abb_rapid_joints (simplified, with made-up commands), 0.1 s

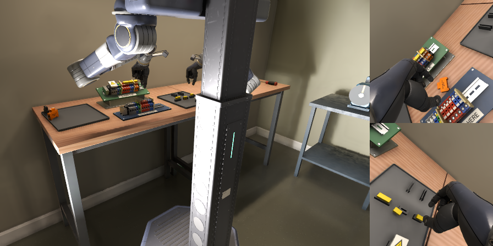R joints 88 44 -72 108 47 -76 0, 456 -370 928, 4 1 -100, 100 4 4, 11, tips 15 28 124, 15 65 125, 6 43 74, -10 40 66, -21 39 60. L joints 17 62 -80 108 29 -93 64, 447 -23 960, 4 1 -100, -97 26 -3, 22, tips 15 -22 125, 15 -73 126, 6 -44 74, -10 -41 66, -21 -39 60. Torso joints 591. Base. Camera -579 570 1235, 70 -60 -39, -65 -76 3
T_ROB_R: MoveAbsJ [88.0,43.9,-71.9,107.9,47.1,-76.0,0.1], v10, fine, tool0;
T_ROB_R: g_MoveTo 11.4;
T_ROB_R: Set_thumb [15.1,27.9,124.1];
T_ROB_R: Set_index [15.3,65.3,125.5];
T_ROB_R: Set_middle [6.1,43.3,74.5];
T_ROB_R: Set_ring [-9.8,40.2,66.2];
T_ROB_R: Set_little [-21.5,39.1,59.8];
T_ROB_L: MoveAbsJ [16.6,62.3,-80.1,108.4,28.7,-92.6,63.9], v10, fine, tool0;
T_ROB_L: g_MoveTo 21.6;
T_ROB_L: Set_thumb [14.6,-21.5,124.6];
T_ROB_L: Set_index [15.3,-72.6,125.6];
T_ROB_L: Set_middle [6.3,-43.7,74.2];
T_ROB_L: Set_ring [-9.9,-40.6,65.5];
T_ROB_L: Set_little [-21.5,-39.1,59.7];
Set_torso [591.0];
Set_base [0.0,0.0,0.0];

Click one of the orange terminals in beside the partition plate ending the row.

T_ROB_R: MoveAbsJ [87.9,44.0,-71.9,107.9,47.2,-76.0,0.1], v10, fine, tool0;
T_ROB_R: Set_thumb [15.0,27.8,124.1];
T_ROB_R: Set_index [15.3,65.1,125.6];
T_ROB_R: Set_middle [5.4,43.5,74.1];
T_ROB_R: Set_ring [-9.8,40.2,66.3];
T_ROB_R: Set_little [-21.3,39.2,59.8];
T_ROB_L: MoveAbsJ [23.2,60.9,-83.3,102.8,30.9,-78.2,50.9], v300, fine, tool0;
T_ROB_L: g_MoveTo 22.3;
T_ROB_L: Set_thumb [14.8,-21.4,124.6];
T_ROB_L: Set_index [15.2,-72.6,125.6];
T_ROB_L: Set_middle [6.2,-42.8,73.3];
T_ROB_L: Set_ring [-10.0,-40.6,65.3];
T_ROB_L: Set_little [-21.1,-39.2,59.2];
